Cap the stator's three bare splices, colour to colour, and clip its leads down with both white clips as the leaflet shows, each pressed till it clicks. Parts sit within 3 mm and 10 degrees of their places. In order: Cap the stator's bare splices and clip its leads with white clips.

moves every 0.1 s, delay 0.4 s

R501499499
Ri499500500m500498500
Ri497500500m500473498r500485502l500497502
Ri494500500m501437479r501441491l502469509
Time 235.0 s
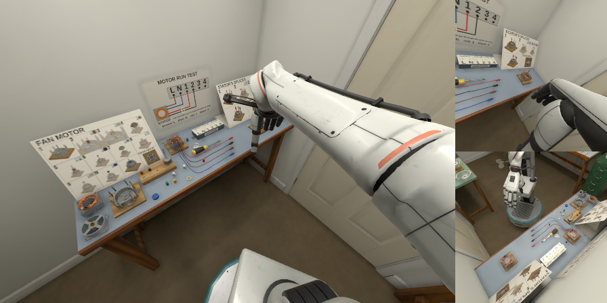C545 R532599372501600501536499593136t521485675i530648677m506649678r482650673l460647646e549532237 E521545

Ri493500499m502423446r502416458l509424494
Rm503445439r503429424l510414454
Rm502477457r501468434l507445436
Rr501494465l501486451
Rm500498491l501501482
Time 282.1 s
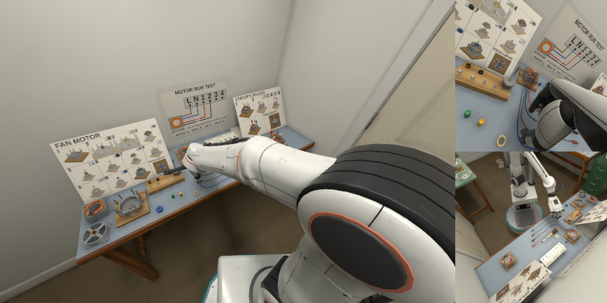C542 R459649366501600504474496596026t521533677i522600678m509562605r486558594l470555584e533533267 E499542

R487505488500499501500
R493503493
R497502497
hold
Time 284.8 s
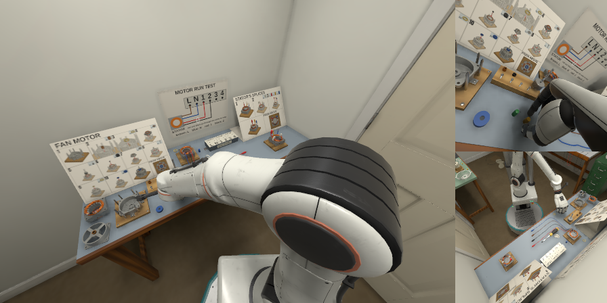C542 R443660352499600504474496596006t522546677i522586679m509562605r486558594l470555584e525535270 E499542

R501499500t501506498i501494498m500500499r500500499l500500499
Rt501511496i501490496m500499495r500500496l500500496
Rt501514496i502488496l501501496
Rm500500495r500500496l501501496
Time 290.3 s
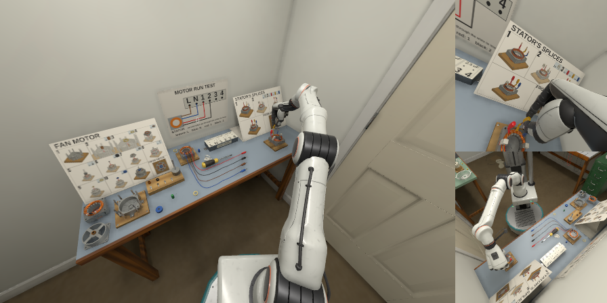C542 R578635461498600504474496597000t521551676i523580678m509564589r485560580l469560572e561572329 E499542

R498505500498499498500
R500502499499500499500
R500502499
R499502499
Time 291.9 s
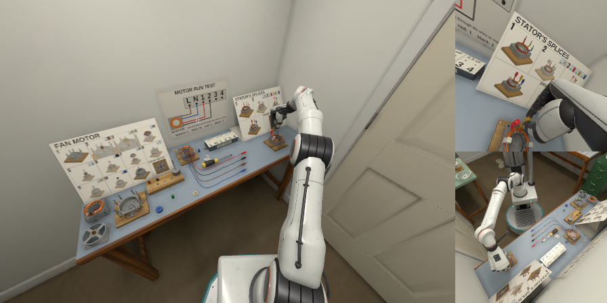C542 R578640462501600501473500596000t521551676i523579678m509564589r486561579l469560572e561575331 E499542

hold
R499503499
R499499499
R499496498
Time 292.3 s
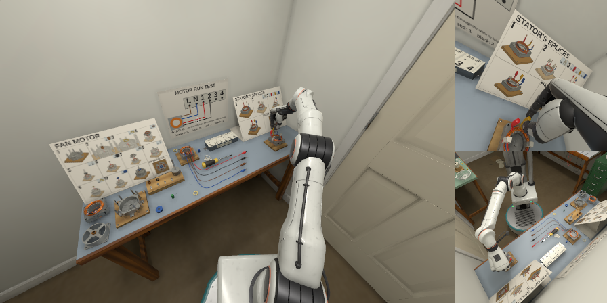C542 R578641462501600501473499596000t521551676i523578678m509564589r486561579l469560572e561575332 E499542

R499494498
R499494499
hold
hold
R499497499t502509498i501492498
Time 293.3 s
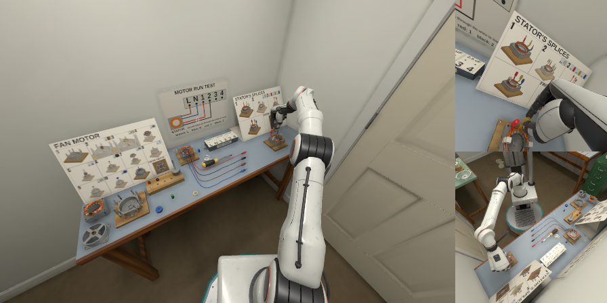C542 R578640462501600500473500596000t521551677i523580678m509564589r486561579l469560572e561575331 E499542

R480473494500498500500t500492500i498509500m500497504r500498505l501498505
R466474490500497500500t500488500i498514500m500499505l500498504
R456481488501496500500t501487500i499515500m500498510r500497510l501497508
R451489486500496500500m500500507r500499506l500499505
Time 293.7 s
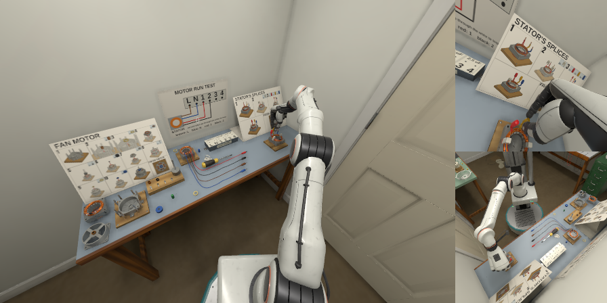C542 R577636461500600501473500596003t521548677i523581678m509564589r486561579l469560572e560574330 E499542

R448496486500497500500r500500505l501500504
R447499486500497500500t500499500m500500503r500500503l501500502
R448502486500497501500m499500503r500500503l501500502
R448505486500497501500m499500503l500500502
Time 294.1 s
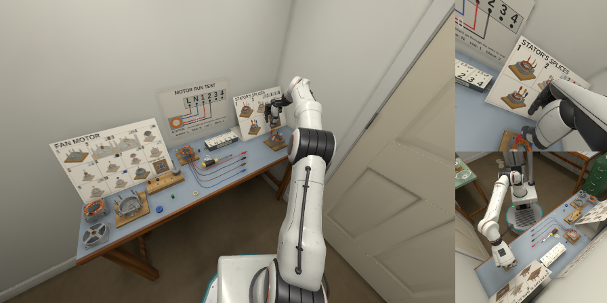C542 R562627458500600502469498595023t521535677i522596678m509562597r486558587l469556579e553563324 E499542

R449507486500497501500m500500503r500499502l500500502
R448508486500497501500m500500503
R448510486500497500500m500500503l501499501
R449511486500497500500r500500501l501499501
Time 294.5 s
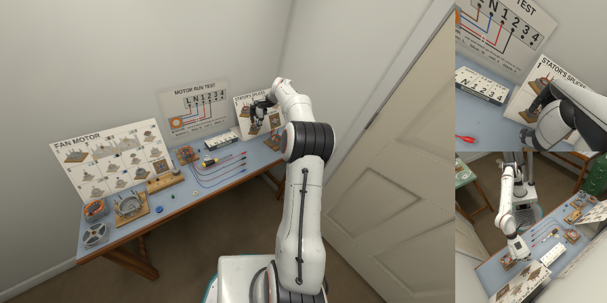C542 R538627452500600502464498593026t521533677i522599678m509562602r486558592l469556582e544555318 E499542

R450511486
R450512486501498501500
R449514486501497501500
R451514487500497501500
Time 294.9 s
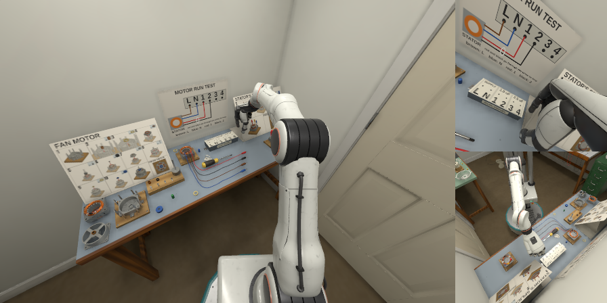C542 R515632447500600502460498592026t521533677i522600678m509562605r486557593l470556584e536551313 E499542

R450515487500497501500
R451515487501497501500
R451516487501497501500
R454517487500497501500
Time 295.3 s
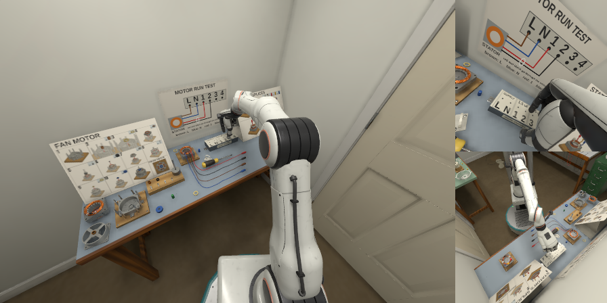C542 R493638441499600503457497590026t521533677i522600678m509562605r486557594l470555584e529550312 E499542

R457517488500497501500
R465514491501497501500
R475511493
R483509495501498501500
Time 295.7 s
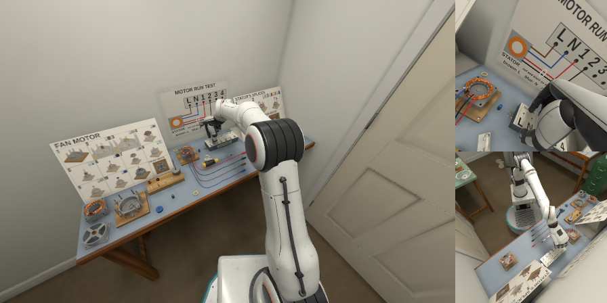C542 R471645436499600503453496588026t521533677i522600678m509562605r486557594l470555584e521552312 E499542

R492505497
R497502498500500501500
R500500499
hold
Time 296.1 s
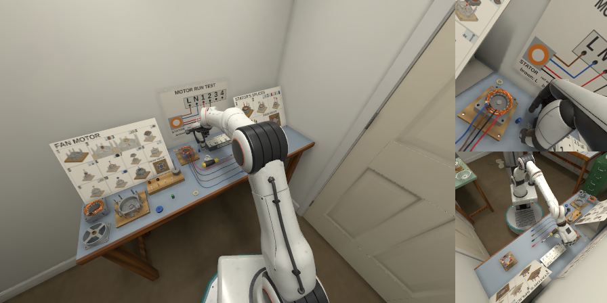C542 R456652432498600504450496586026t521533677i522600678m509562605r486557594l470555584e517555313 E499542

hold
hold
hold
R502499499
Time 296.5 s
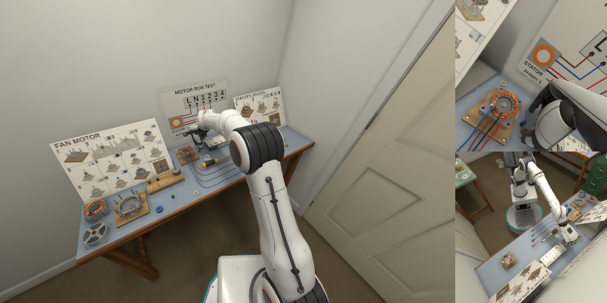C542 R455653432498600504449496586026t521533677i522600678m509562605r486557594l470555584e516555313 E499542

hold
R502498499
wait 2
R501505502t500503500i500496500
R501512504t500505500i500494500
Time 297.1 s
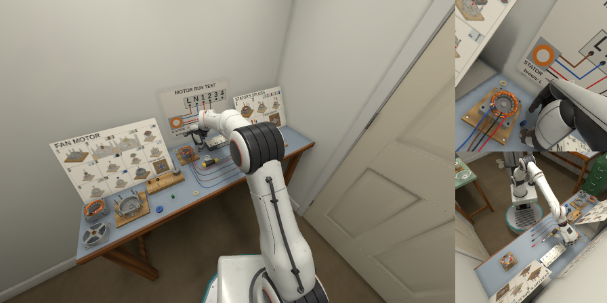C542 R455653432498600504449495586026t521533677i522600678m509562605r486557594l470555584e516555313 E499542

R501516503t500505500i500494500
R501513501t500505500i500494500
R501508500t500504500i500494500
R501504499t500504500i500494500
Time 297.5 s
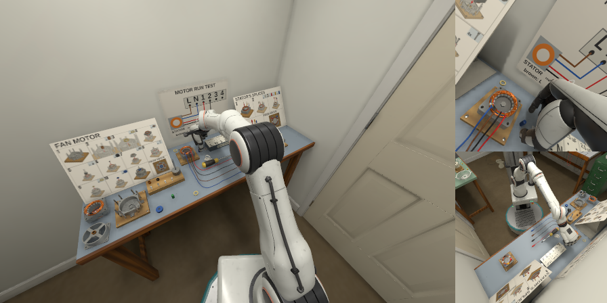C542 R455656433498600504449496586022t522536677i522597678m509562605r486557594l470555584e516556315 E499542

Rt500504500i500493500
R501499499t499504500i500493500
Rt499505500i500493500
Rt500505500i501493500
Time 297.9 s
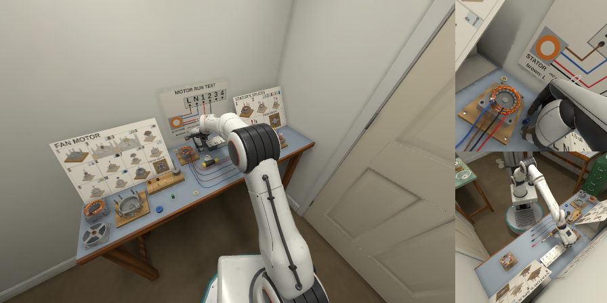C542 R455660433498600504449496586013t522541677i522589679m509562605r486557594l470555584e515558316 E499542

Rt500505500i501493500
Rt500505500i501493500
Rt500501500i500496499
Rt500506498i501492497m500500498r500500498l500500499
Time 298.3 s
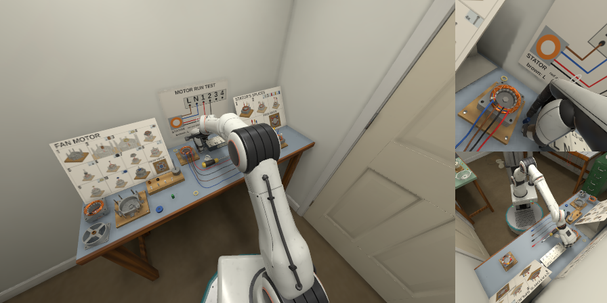C542 R455661433498600504449496586003t521547677i522581679m509562605r486557594l470555584e515558316 E499542

Rt501511496i502489495m500499495r500500496l501500496
Rt501514495i502488495r500500496
Rt502514496m500500495r500500496l501501496
R501497499i502487496m500500495r500500496l501501496
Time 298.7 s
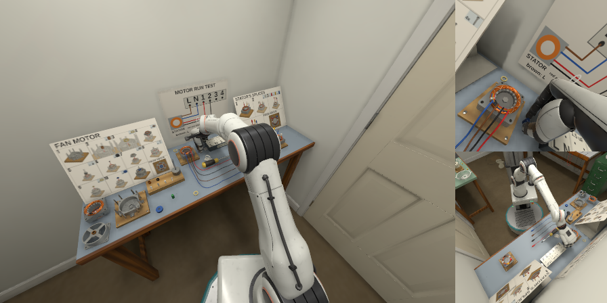C542 R455660433498600504449495586001t521547677i523577679m509562605r486557594l470555584e516558316 E499542

R502492500r500500496
R505486500500501500500m500500496r500501496l500501497
R514479502500502500500m500500496r500501496l500501497
R523475504500504500500
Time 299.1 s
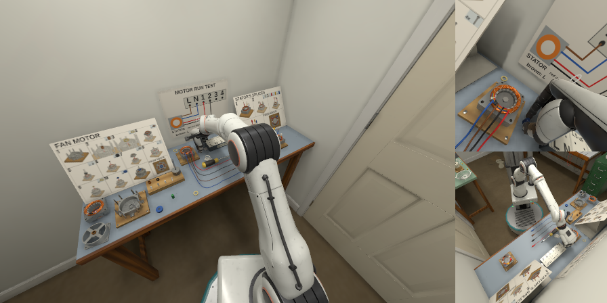C542 R455660433498600504449496586000t521549676i523577678m509561599r486557588l470556579e516557316 E499542

R533473507500505500500m500500496r499501496l500501497
R540474508500506500500
R544476509500506500500m500501497r499501497l500501498
R546478509499505499500m500502498r500502498l500501499
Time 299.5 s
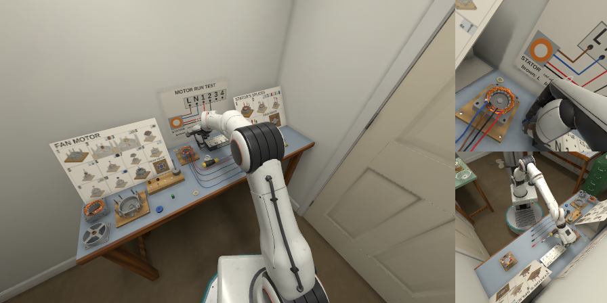C542 R461652435498600504452495588000t521549676i523577679m509561594r486558584l470557575e518555314 E499542

R546481509499505499500
R547482510500505500500
R548483510500505500500m500501499r499502499
R547485510500505499500
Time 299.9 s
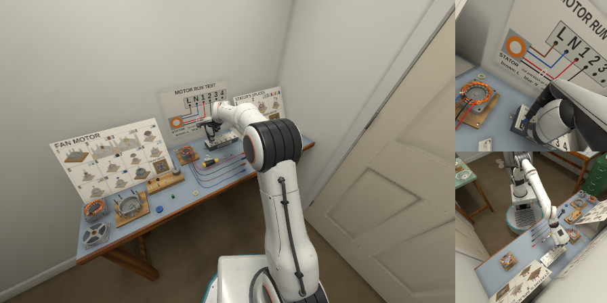C542 R479642439498600504460495592000t521549676i523577679m509563590r486559580l469559573e525551311 E499542

R548486510500505499500
R549486510500505500500
R548488510500505500500
R548489510500504499500
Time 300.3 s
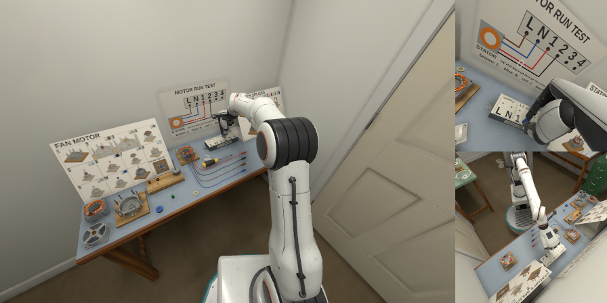C542 R500635443498600504467495594000t521549676i523577679m509564589r485561579l469559572e532549311 E499542

R550489510500504499500
R549490510500505499500
R549491510500505499500
R548493510500505500500
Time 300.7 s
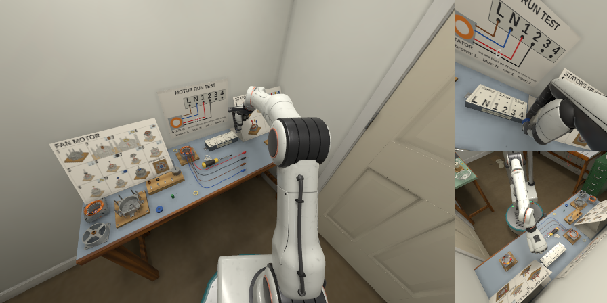C542 R521630448498600504474495596000t521549676i523577679m509565589r485561579l469559572e538550312 E499542

R550494511501505500500
R550494511501505500500
R548496510500505499500
R549498510500506499500
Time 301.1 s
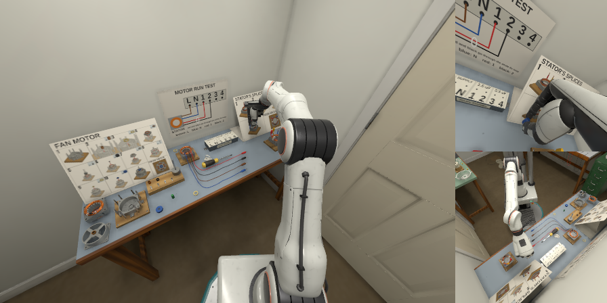C542 R543627453499600504481496598000t521549676i523577679m509565589r485561579l469559572e545553316 E499542

R549501511501506499500
R548504510501506500500
R541509509500506500500
R535512507500506499500
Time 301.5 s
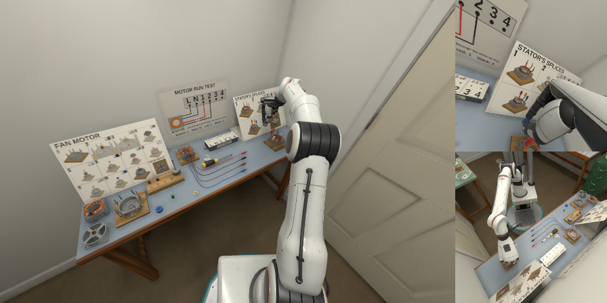C542 R565625458499600504489496599000t521549676i523577679m509565589r485561579l469559572e552560321 E499542

R522514505501504499500
R511512502
R504508501
R501504499
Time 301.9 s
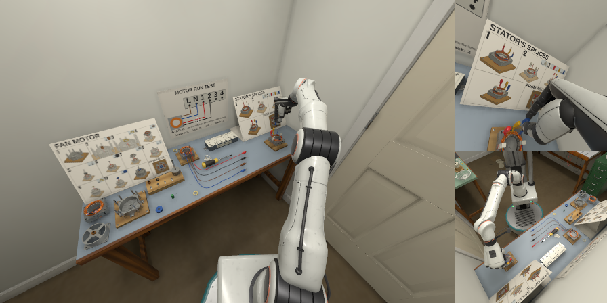C542 R583629462499600503498496600000t521549676i523577679m509565589r485561579l469559572e559568327 E499542

R499501499
hold
R499499499
hold
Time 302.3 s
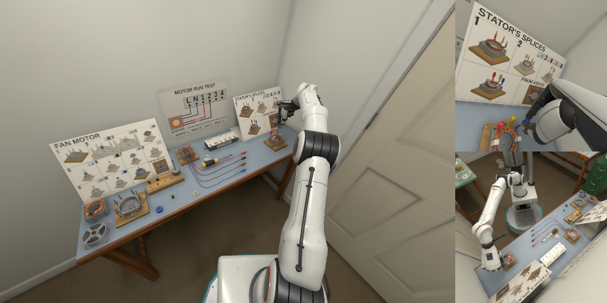C542 R587634463500600504499496600000t521549676i523577679m509565589r485561579l469559572e561570328 E499542

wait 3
R499499499
R498499499
hold
Rt503514496
hold
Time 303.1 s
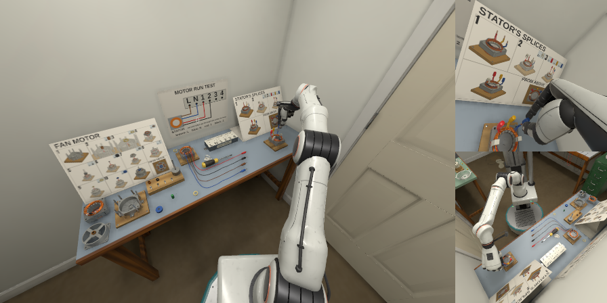C542 R586634463500600505499495600000t521549676i523577679m509565589r485561579l469559572e561570328 E499542

hold
R501501499501500499500
R502503499
R501503499501500499500
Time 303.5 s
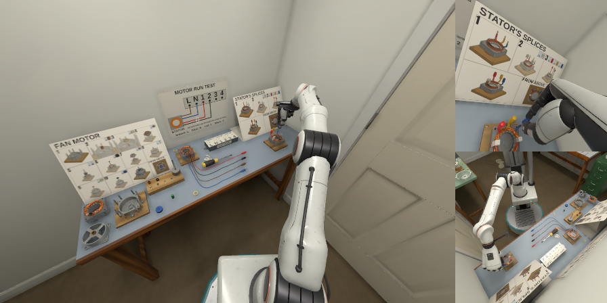C542 R586634463500600505499495600000t522549676i523577679m509565589r485561579l469559572e560569328 E499542

R501503499
R500502500
R500502499
R499503499
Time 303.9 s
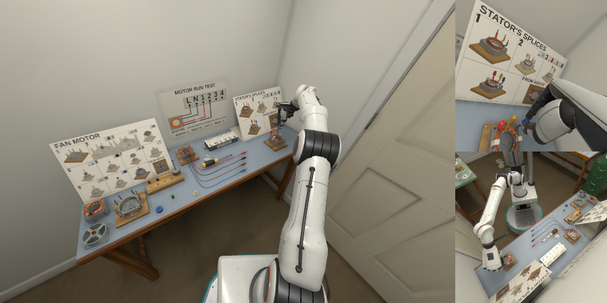C542 R587635463501600506499494600000t522549676i523577679m509565589r485561579l469559572e560569327 E499542

R500503499
R500502499
hold
hold
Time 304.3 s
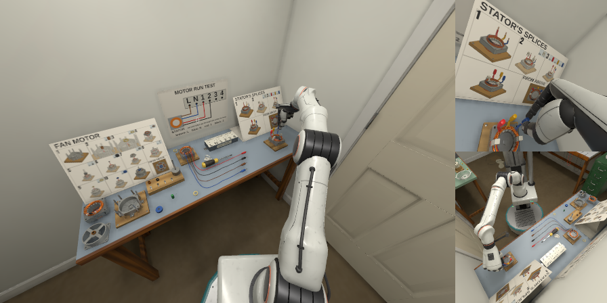C542 R587637463501600506499494600000t522549676i523577679m509565589r485561579l469559572e560569327 E499542

hold
R499502499t502516495i503485494
R499506499t502517495i503484494
R500508499
R500507499
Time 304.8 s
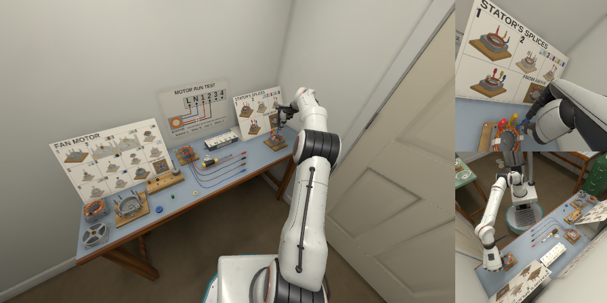C542 R587638463501600506499494600000t522549676i523577679m509565589r485561579l469559572e560569327 E499542

R499506499
R499508499
hold
hold
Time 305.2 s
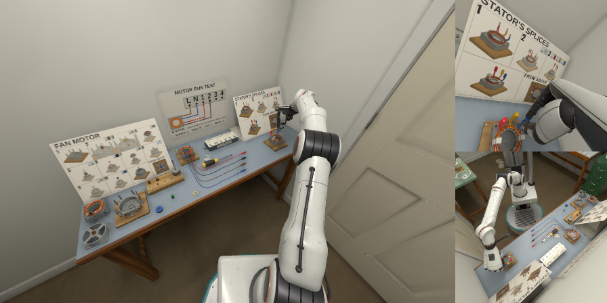C542 R587640463501600506499494600000t522550676i524577678m509565589r485561579l469559572e560569327 E499542

R499503499
R499499498
R499496498
R499493499
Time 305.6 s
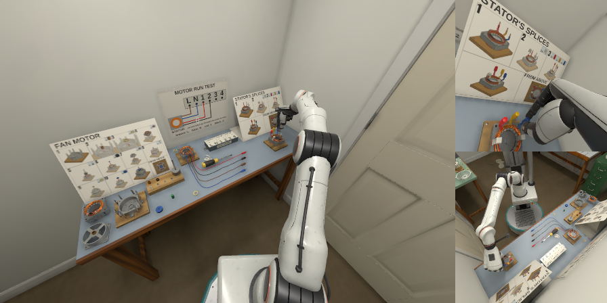C542 R587640464501600506499494600000t522550676i524577678m509564589r485561579l469559572e560569328 E499542

R499493499
hold
hold
R499497499t501508498i501491497
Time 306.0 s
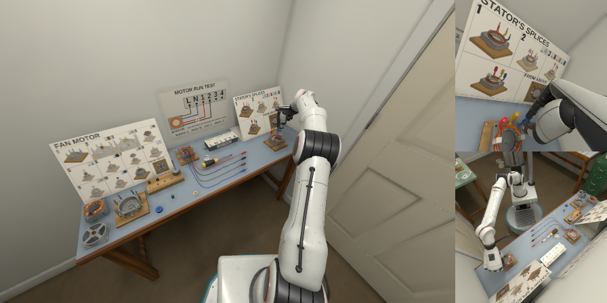C542 R587640463501600506499494600000t522550676i523577679m509564589r485561579l469559572e560569327 E499542

R500499499t500499500i500499500
R500498499i500501500
R500496498t500499500i500502500
R499490495t500499500i500502500
R498481492t501497500i500503500
R497473485t500492500i498512499m500497504r500498505l501498503
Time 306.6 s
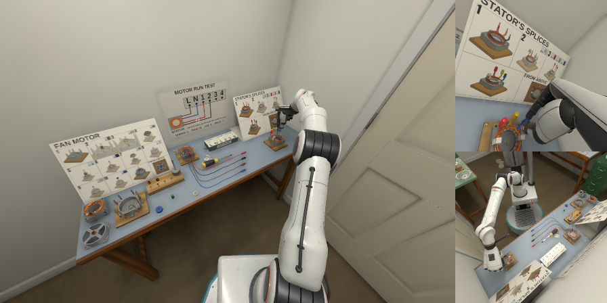C542 R587640463501600506499494600002t521548677i523578679m509564589r485561579l469559572e560569327 E499542

R496468479t500487500i498519500m500499505l501497505
R495464475t499484500i498518499m500498511r500498510l501497508
R494465474t500483500i500516500m500499507r500498507l500499505
R494470474t500483500i500515500m500500504r500500505l500500504
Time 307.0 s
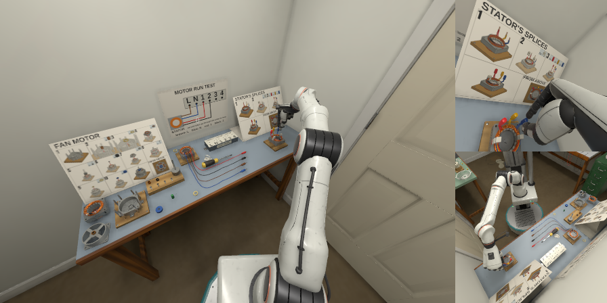C542 R586634461501600506499494600005t522546677i523581679m509564589r485561579l469559572e559564324 E499542

R495475476t500488500i500512500m500500503r500500503l501500502
R496485481t500494500m500500506r500500503l501500502
R497493487t500499500l501500502
R498499493t500501500r500499502l501500502
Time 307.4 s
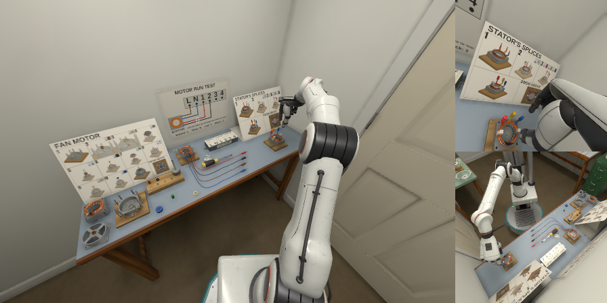C542 R584619451501600507500493600034t521527677i522603678m509562599r486558590l469556580e556553313 E499542

hold
hold
Rl500500501
hold
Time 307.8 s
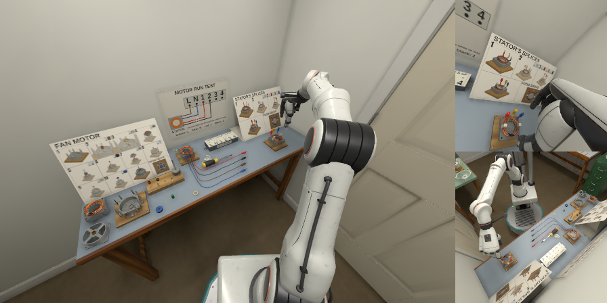C542 R583614444501600507500493600047t521519677i521613678m509561604r486558592l469556583e555549308 E499542

hold
hold
hold
hold
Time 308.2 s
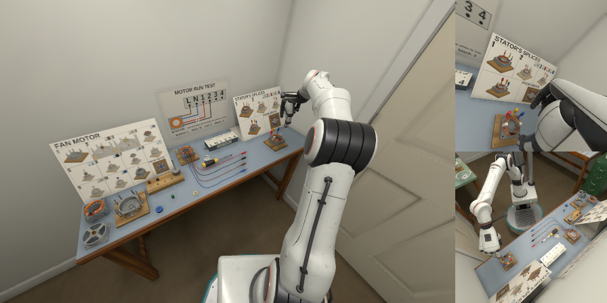C542 R583614444501600506499494600046t521520677i521613678m509562605r486557594l470556584e555549308 E499542

hold
hold
hold
hold
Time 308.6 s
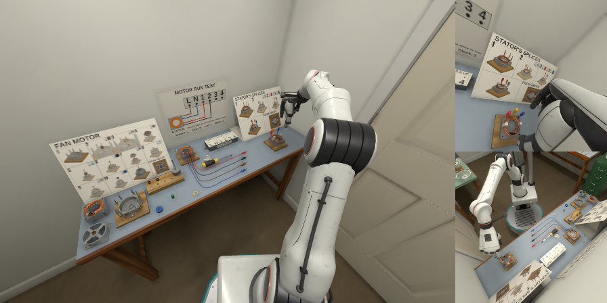C542 R583614444501600506499494600046t521520677i521613678m509562605r486557594l470556585e555549308 E499542

done
